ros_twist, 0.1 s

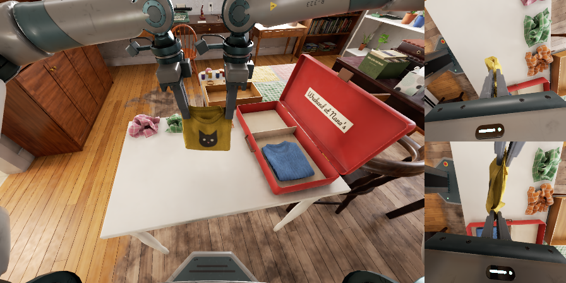R 542 -54 266, 0 2 -100, 100 0 0, 8. L 541 82 266, 0 -12 -99, 100 0 0, 7. Base. Head 0 48. Camera 136 0 586, 66 0 -75, 0 -100 0

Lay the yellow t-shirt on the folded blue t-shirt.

right_twist: {linear: {x: -0.002, y: -0.003, z: 0.001}, angular: {x: 0.00, y: 0.00, z: 0.00}}
right_gripper: {position: 0.004}
left_twist: {linear: {x: -0.002, y: -0.003, z: 0.001}, angular: {x: 0.00, y: 0.00, z: 0.00}}
left_gripper: {position: 0.005}
cmd_vel: {linear: {x: -0.036, y: -0.109}, angular: {z: -0.48}}
head: {pan: 0.00, tilt: 0.00}
